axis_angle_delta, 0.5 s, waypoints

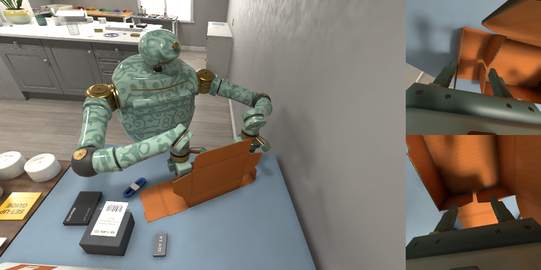R 483 -59 84, 1 0 -100, 100 -7 1, 69. L 509 221 88, 2 -6 -100, -7 -100 5, 68. Base. Camera 922 -243 690, -66 41 -63, 49 87 5

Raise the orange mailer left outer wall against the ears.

right position: 0.2 0.0 -1.3; rotation: -0.10 0.98 0.14 0.8; gripper: 7.0
left position: 1.2 5.8 -1.2; rotation: -0.40 -0.90 0.18 2.7; gripper: 3.9
base: 0.0 0.0 0.0
